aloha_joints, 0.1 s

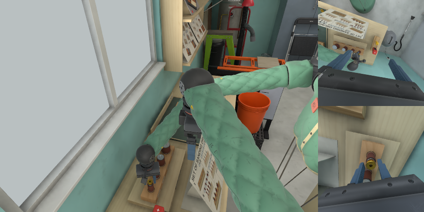R joints 76 2 -95 66 -101 79 -45, 839 218 146, 0 0 -100, 93 37 0, 37. L joints 105 64 -83 121 106 -104 60, 619 317 584, 0 0 -100, 0 100 0, 110. Torso joints 863. Base. Camera 581 770 1058, 25 -77 -59, -96 -26 -6
[1.837, 1.110, -1.447, 2.115, 1.857, -1.815, 1.048, 1.00, 1.332, 0.026, -1.660, 1.153, -1.760, 1.381, -0.790, 0.34, 0.863, 0.000, 0.000, 0.000]

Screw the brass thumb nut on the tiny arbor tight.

[1.837, 1.110, -1.447, 2.115, 1.857, -1.815, 1.047, 1.00, 1.345, 0.024, -1.682, 1.151, -1.738, 1.368, -1.250, 0.34, 0.862, 0.000, 0.000, 0.000]
